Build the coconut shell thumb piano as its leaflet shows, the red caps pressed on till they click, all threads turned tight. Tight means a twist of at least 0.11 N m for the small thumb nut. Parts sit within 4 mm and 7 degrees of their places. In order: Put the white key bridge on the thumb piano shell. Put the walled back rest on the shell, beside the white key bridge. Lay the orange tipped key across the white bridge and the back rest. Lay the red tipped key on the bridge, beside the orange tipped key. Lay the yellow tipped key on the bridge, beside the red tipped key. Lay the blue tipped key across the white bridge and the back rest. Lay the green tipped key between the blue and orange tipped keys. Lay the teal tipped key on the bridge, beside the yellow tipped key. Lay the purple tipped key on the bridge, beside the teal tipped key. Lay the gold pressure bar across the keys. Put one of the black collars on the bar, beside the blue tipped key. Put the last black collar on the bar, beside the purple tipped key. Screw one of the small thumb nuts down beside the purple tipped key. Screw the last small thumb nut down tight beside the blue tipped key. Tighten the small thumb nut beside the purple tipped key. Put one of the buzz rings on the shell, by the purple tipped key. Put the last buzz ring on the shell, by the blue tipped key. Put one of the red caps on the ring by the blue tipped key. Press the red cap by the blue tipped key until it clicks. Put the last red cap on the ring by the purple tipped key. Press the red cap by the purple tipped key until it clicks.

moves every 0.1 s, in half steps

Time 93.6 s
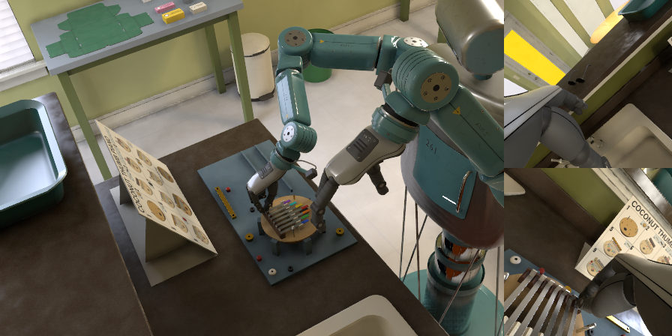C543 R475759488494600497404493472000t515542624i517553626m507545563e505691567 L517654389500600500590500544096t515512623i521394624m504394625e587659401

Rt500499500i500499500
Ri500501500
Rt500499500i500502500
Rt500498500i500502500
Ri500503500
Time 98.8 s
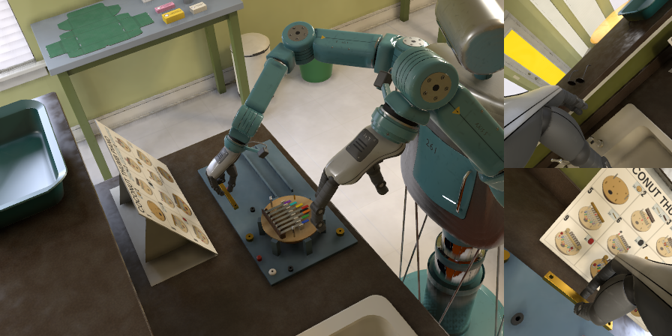C543 R448764514500600500409500460001t515534624i516557626m506544567e510695582 L517653389500600500590500544096t515512623i521394624m504394625e587659401

R561434449500498500500i502488496e500462491
R570450440m500501498e498470486
R573462437501498498500e495476478
R576470436501496498500e493478468
R580478433e491480463
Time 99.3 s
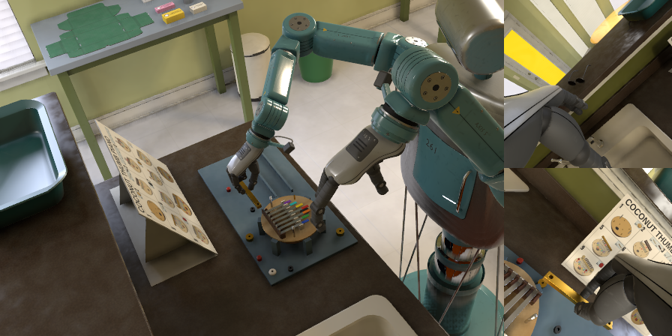C543 R466751498500600500409500458001t515535624i516557626m506545564e509687578 L517653389500600500590500544096t515512623i521394624m504394625e587659401

R580486433500498500500e489484453
R578492432500498500500m500500499e489486448
R568500443e490490449
R551506457
R529506476500498500500
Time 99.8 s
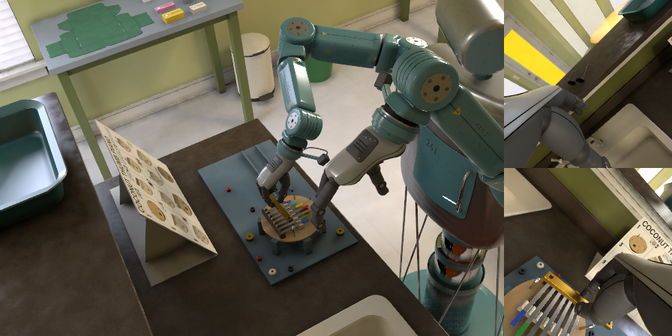C543 R484750483500600500410500457001t515535624i516557626m506545563e506684566 L517654389500600500590500544096t515512623i521394624m504394625e587659401

R513504491
hold
hold
hold
R500502500500504500500t502512496m500500499
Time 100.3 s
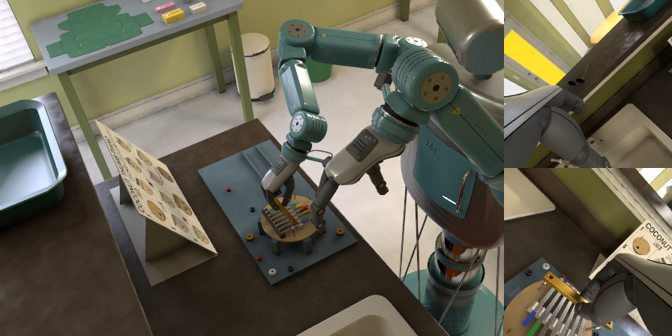C543 R486751482500600500410500456001t515535624i516557626m506545563e506684564 L517654389500600500590500544096t515512623i521394624m504394625e587659401

R500508500498510499500
R500510500498510499500
R500512500
R500512500500502500500
R500512500
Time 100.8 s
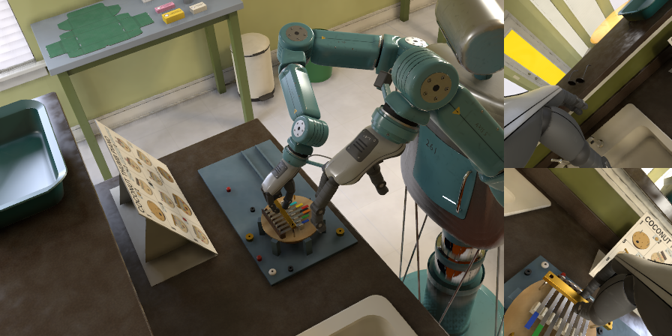C543 R486754482500600499408500461001t515535624i516557626m506545562e506686563 L517654389500600500590500544096t515512623i521394624m504394625e587659401

R500510500
R500510500
R500510500
R500512500
R500512500
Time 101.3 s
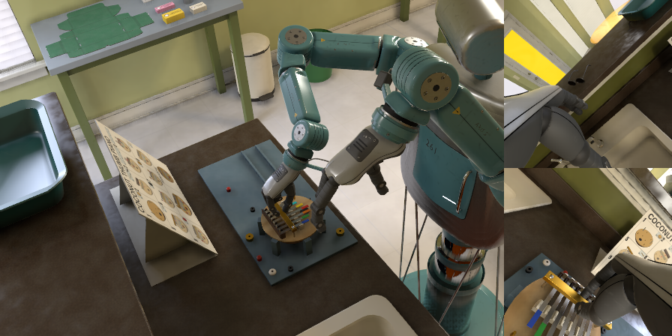C543 R486757482500600499408500461001t515535624i516557626m506545562e505688563 L517654389500600500590500544096t515512623i521394624m504394625e587659401

R500510500
R500510500
R502512501
R502512501
R501508498
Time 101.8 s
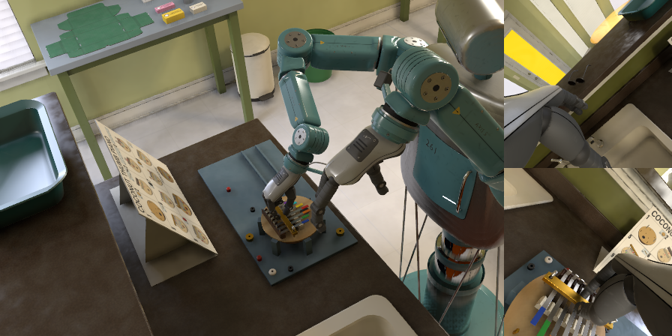C543 R486760482500600499408500461001t515535624i516557626m506545562e505689562 L517654389500600500590500544096t515512623i521394624m504394625e587659401

hold
R500500500
hold
hold
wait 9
Rt503512496i501489496
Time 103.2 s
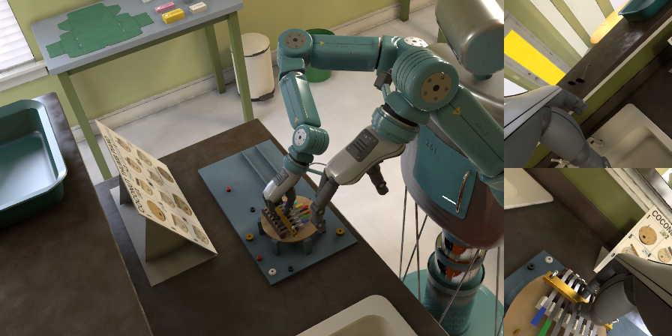C543 R486760482500600499408500461001t515535624i516557626m506545562e505690562 L517654389500600500590500544096t515512623i521394624m504394625e587659401

hold
hold
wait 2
Rt501506499i501495499
Rt500499500i500501500
hold
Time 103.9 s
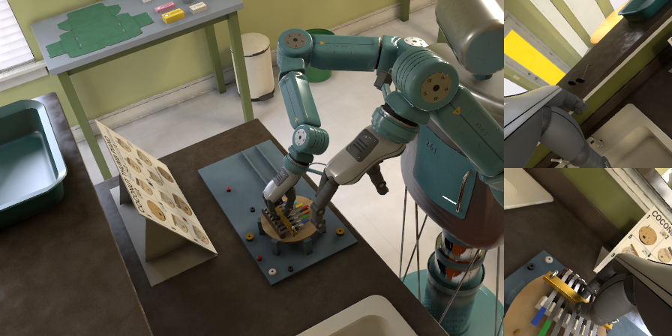C543 R486760482500600499408500461002t515534624i516558626m506545562e505690562 L517654389500600500590500544096t515512623i521394624m504394625e587659401

Rt500499500i500501500
Rt500498500i499502500
Rt500497500i499503500
Rt500496499i499504499
Rt500498500i499504500m500500502
Rm500499507
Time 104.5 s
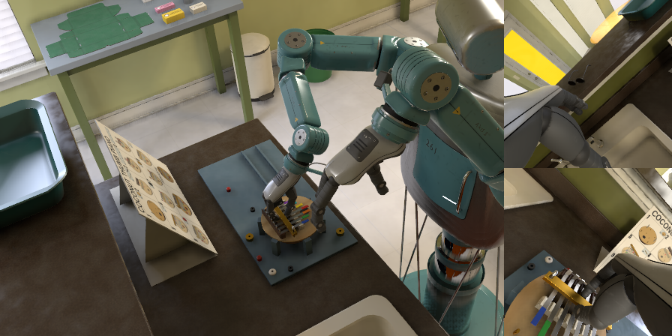C543 R486760482500600499408500461009t515530624i515563626m506545563e505690562 L517654389500600500590500544096t515512623i521394624m504394625e587659401

Ri500501500m500499505
R500492500
R500484500m500500502
R500470496500504500500m500500502e503476499
R502456492501508498500m500500502
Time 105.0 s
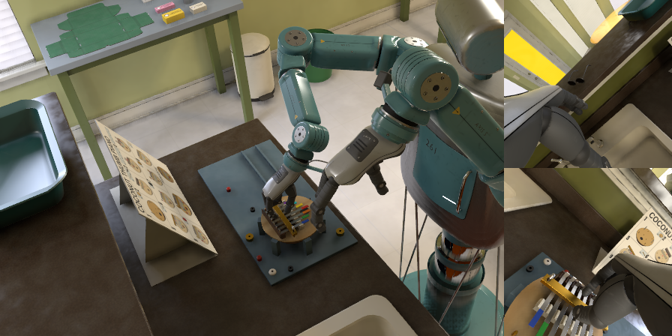C543 R486757481500600499407500462009t515529624i515564626m507544569e505688562 L517654389500600500590500544096t515512623i521394624m504394625e587659401

R501456483500514500500m500500502
R502468472500524500500m500500502
R503484470502526501500m500500502
R504496473502520501500m500500502
R503502484500512500500m500500502
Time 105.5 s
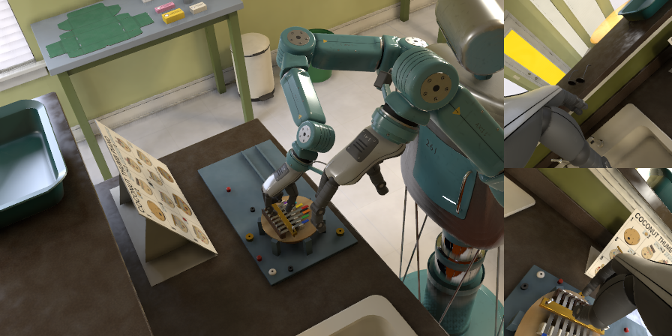C543 R487750475500600500402500479009t515529624i515564626m507543572e505684552 L517654389500600500590500544096t515512623i521394624m504394625e587659401

R501502494500506500500m500500502
R500500500m500500502
hold
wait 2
Rt500495501i499507501
Rt500482503i499521502
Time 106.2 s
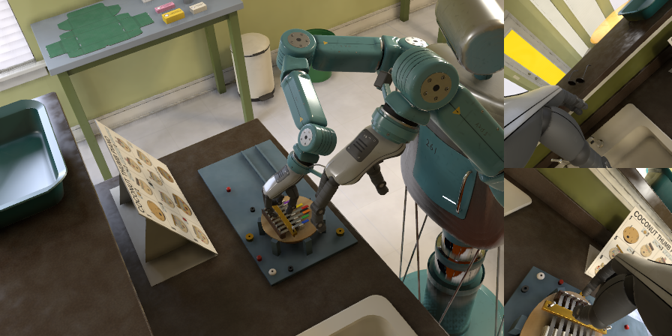C543 R487750475500600500402500482010t515529624i515565626m507543574e505684551 L517654389500600500590500544096t515512623i521394624m504394625e587659401

Rt500468501i499532500
Rt500465498i500532497
Rt500475496i501522496
hold
hold
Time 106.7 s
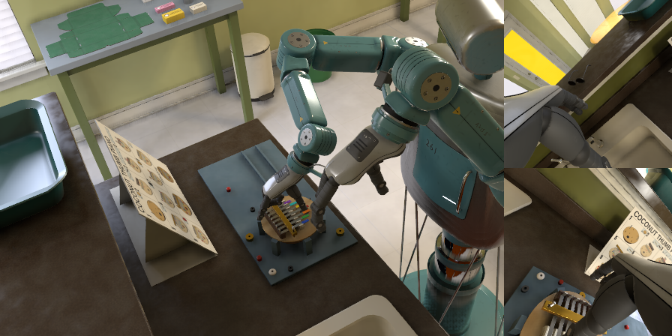C543 R487750475500600500402500482069t515490624i515605624m507543574e505684551 L517654389500600500590500544096t515512623i521394624m504394625e587659401

hold
R501496487500512500500t500507501i500497501
R502492472500524500500t500513502i500491502
R503500451500540500500t500515500i500489502e511500415
R505516436500554500500t500512494i500488500e519514388
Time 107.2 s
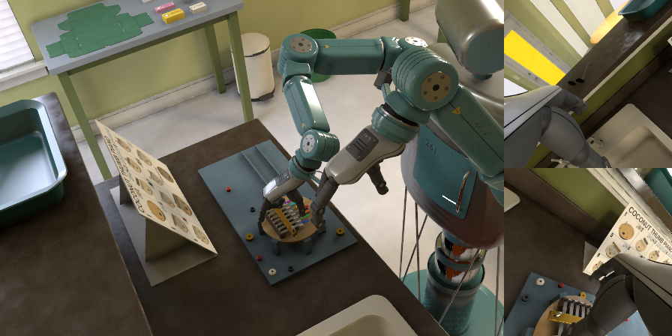C543 R487749469500600500400500498055t515500625i515597626m507543574e506684541 L517653389500600500590500544096t515512623i521394624m504394625e587659401

R508540431500560500500t500511489i500489494e528534374
R509560434500556500500t501511484i500490489e535550382
R506578450500544500500t501510487i501489483
R504582467499530502500t501512492i501490487
R503572484499516502500t501510497i501490493
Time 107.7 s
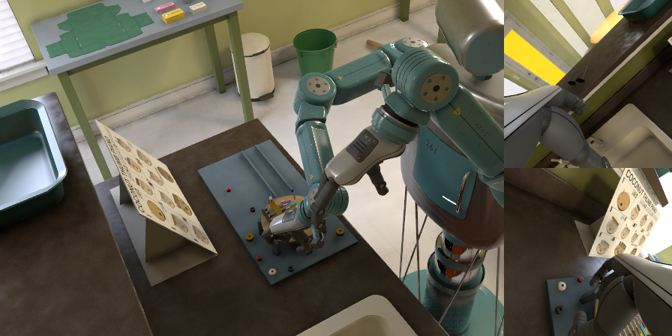C543 R489765455501600500409501541027t516518607i516578609m507543574e514697515 L517654389500600500590500544096t515512623i521394624m504394625e587659401

R501550494t500505499i501490498
R499526497t500501500i500495500
Ri501495500
R500500500
Rt500502500
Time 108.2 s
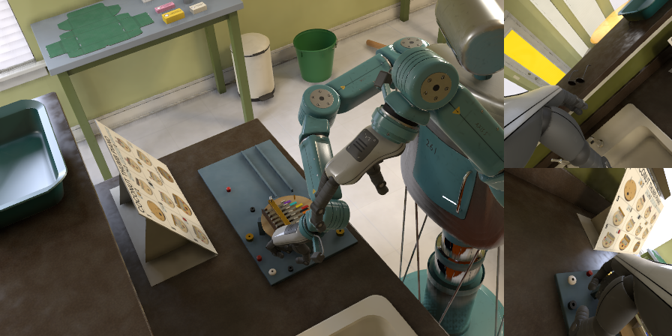C543 R489772454500600500410500543018t517523607i517568608m507543574e515702512 L517653389500600500590500544096t515512623i521394624m504394625e587659401

hold
R499510502t500503499i500497499m500500499
R499526502t501502500i499500500m499500500
R501540503t501502499i500498499m500500499
R501544503t501501500i500501500m500500501e503542497
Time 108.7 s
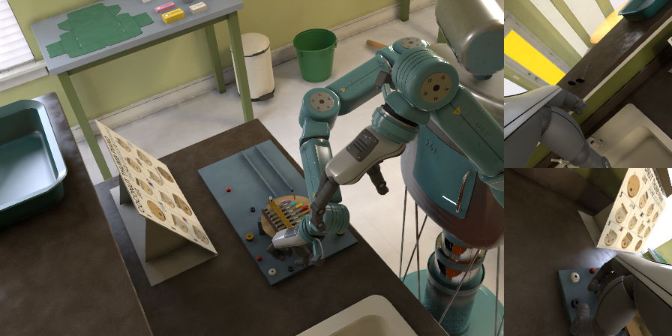C543 R489777454500600500410500543013t517526606i517566607m506543574e516704512 L517654389500600500590500544096t515512623i521394624m504394625e587659401

R499538502e504544502
R499530502i500501501e504536502
R500518500t500505500i500496501e503522499
R500508500
Ri501495500
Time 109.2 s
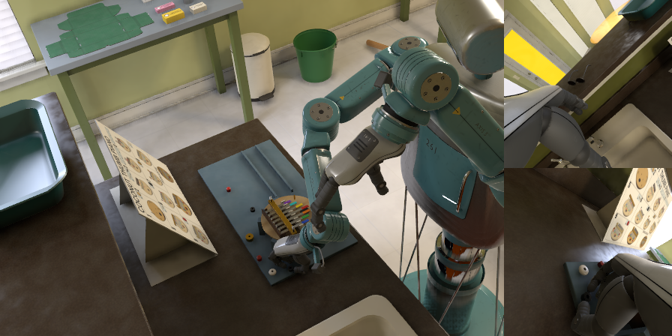C543 R489783454500600500410500543008t518530606i518564608m506543574e516712513 L517654389500600500590500544096t515512623i521394624m504394625e587659401

Rt500502500i501495500
Ri501495500
Rt500502500i500495500
Rt500503500i500495500
Rt500500499i500499499m500500499
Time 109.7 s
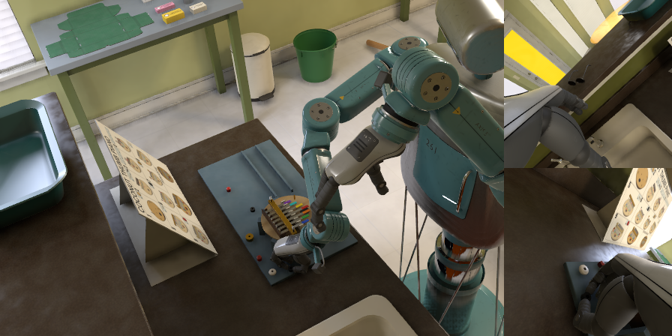C543 R489783454500600500410500543003t517533607i518558608m506543574e516712513 L517654389500600500590500544096t515512623i521394624m504394625e587659401

Rt501502498i501498498m500500497
Rt501504497i501496497
R500494500502500501500m500500497
R500484500t500505498i500495498m500500497
R500466500m500500497
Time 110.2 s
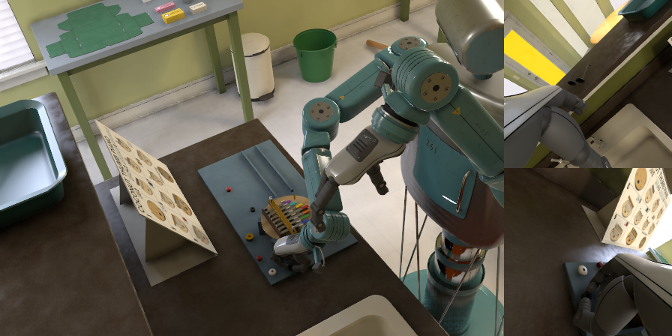C543 R489782454500600500410500543002t518534606i518558607m507543570e516711513 L517654389500600500590500544096t515512623i521394624m504394625e587659401

R499446502500496500500m500500497
R501424507500488500500i501494498m500500497
R505410518500474500500
R506412529501460498500m500500497e465434565
R509426537501446498500e465438585
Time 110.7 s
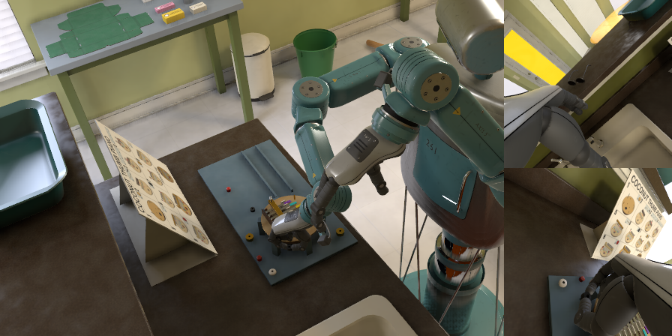C543 R490763458500600500403500526001t518534606i518558608m507543566e510699522 L517654389500600500590500544096t515512623i521394624m504394625e587659401

R511448543501438498500e470452594
R510468544501436498500t500504498m500501498
R508486539501444498500
R507500528500458500500
R506506516500474500500
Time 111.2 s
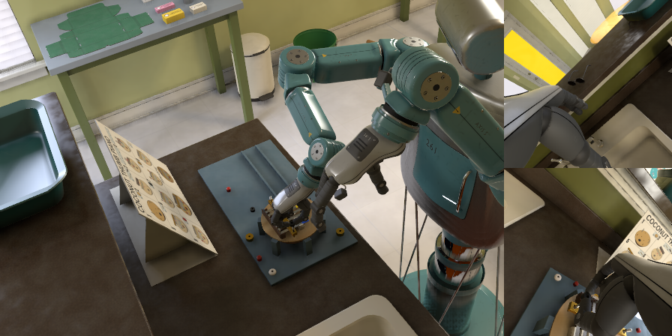C543 R492755468500600500403500476002t517534606i518558608m507544563e504692545 L517653389500600500590500544096t515512623i521394624m504394625e587659401

hold
hold
hold
R499504502
R499508502499500502500
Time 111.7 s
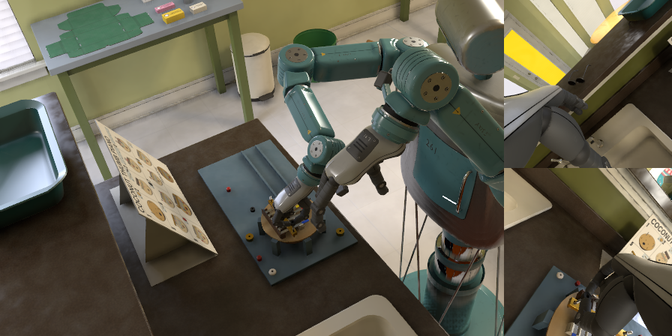C543 R492756469500600500404500472002t517534606i518558608m507544563e504692547 L517654389500600500590500544096t515512623i521394624m504394625e587659401

R501510503497500505500
R501512503
R499512502
R498512499
R500512500
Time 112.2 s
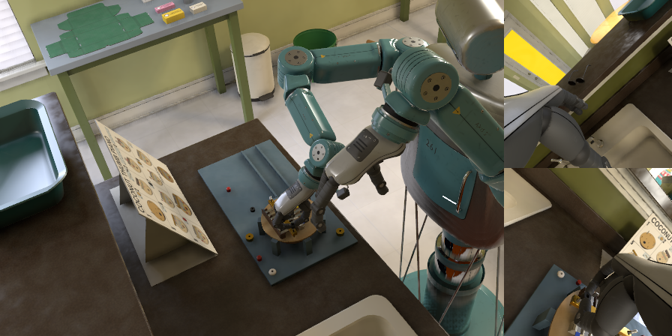C543 R492759469497600499404497471002t517534606i518557608m507544563e504694547 L517654389500600500590500544096t515512623i521394624m504394625e587659401

R500512500
R500512500
R500512500
R500512500
R500512500e500500500
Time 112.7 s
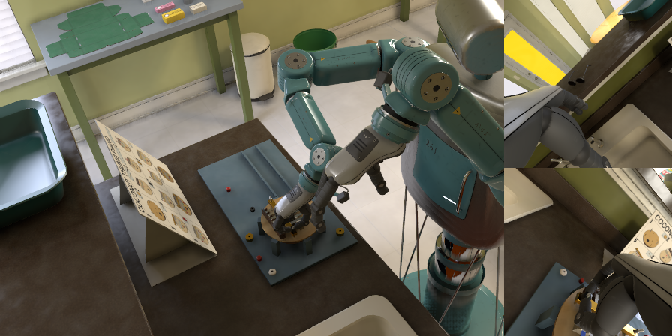C543 R492762469497600499404497471002t517534606i518558608m507544563e504696547 L517654389500600500590500544096t515512623i521394624m504394625e587659401

R500508500e500498500
Re500498500
hold
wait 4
Rt500502499i501496497
Rt500501500i500499500
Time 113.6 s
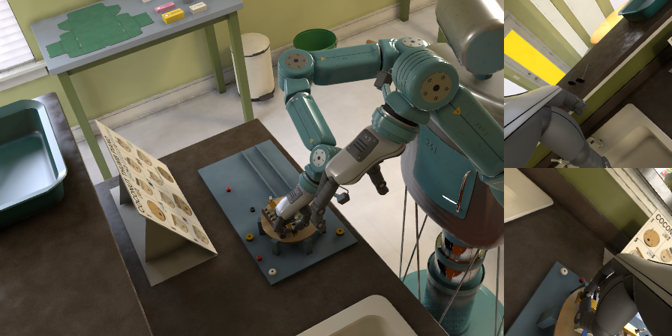C543 R492763469497600499404497471002t517534606i518558608m507544563e504696546 L517654389500600500590500544096t515512623i521394624m504394625e587659401

Rt500499500i500501500
Rt500498500i500501500
Rt500497500i500502500
Rt500497501i500502500
Rt500495501i499507500m500500502
